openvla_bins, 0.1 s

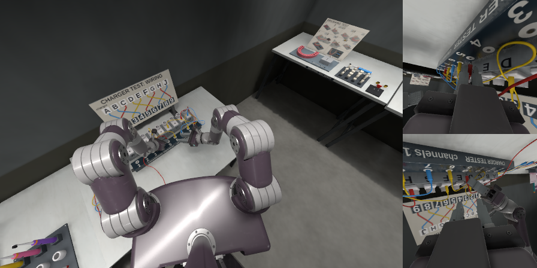R -127 25 871, -90 0 44, -25 82 -51, 32. L -248 44 943, 28 -18 94, -92 -34 21, 11. Base. Camera 908, 0 -53 -85

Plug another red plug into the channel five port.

128 128 128 128 128 128 87 129 129 130 128 128 128 0 128 128 128
